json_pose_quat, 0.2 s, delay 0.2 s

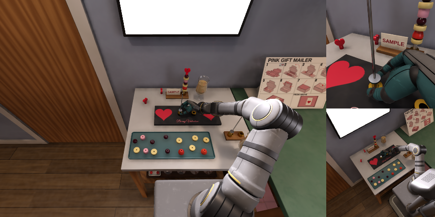R 551 48 45, -8 70 -71, 99 11 0, 13, tips 13 21 105, 13 57 106, 6 37 59. Base. Head -1 50. Camera 17 157 696, 65 -1 -76, -1 -100 0
{"arm": {"position": [0.551, 0.048, 0.045], "rotation": [0.286, -0.615, -0.689, -0.255], "gripper": 0.013, "thumb": [0.013, 0.021, 0.105], "index": [0.013, 0.057, 0.106], "middle": [0.006, 0.037, 0.059]}, "base": [0.000, 0.000, 0.000], "head": [-0.012, 0.865]}

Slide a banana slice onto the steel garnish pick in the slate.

{"arm": {"position": [0.550, 0.040, 0.054], "rotation": [0.283, -0.616, -0.690, -0.252], "gripper": 0.018, "thumb": [0.013, 0.016, 0.105], "index": [0.013, 0.062, 0.106], "middle": [0.006, 0.037, 0.062]}, "base": [0.000, 0.000, -0.001]}
